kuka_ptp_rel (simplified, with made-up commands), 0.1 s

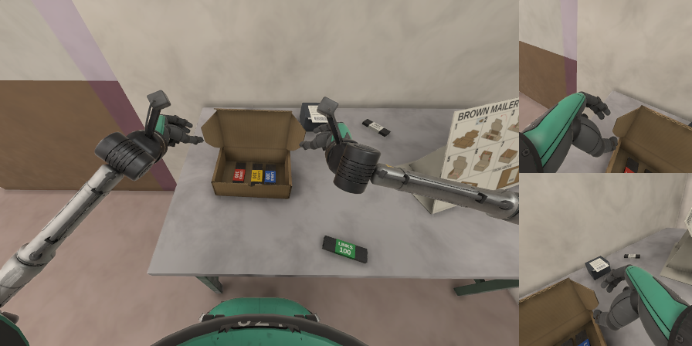R joints 59 58 -74 132 5 -81 142, 508 -137 980, 61 44 -66, 64 -76 8, 43, tips 15 18 124, 24 76 125, 6 76 125, -10 40 66, -22 39 60. L joints 15 43 -20 130 7 -67 102, 525 179 983, 55 -51 -66, -73 -68 -9, 42, tips 15 -18 125, 24 -76 126, 6 -76 126, -10 -40 66, -22 -39 59. Torso joints 272. Base. Head 0 46. Camera 120 0 1320, 63 0 -78, 0 -100 0

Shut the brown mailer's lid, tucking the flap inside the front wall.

R: PTP_REL {A1 1.91, A2 2.29, A3 0.27, A4 -0.61, A5 3.69, A6 5.33, A7 -7.49}
R: GRIP(42.6)
L: PTP_REL {A1 2.57, A2 3.38, A3 -0.31, A4 -1.76, A5 6.92, A6 3.62, A7 -6.89}
L: GRIP(41.8)
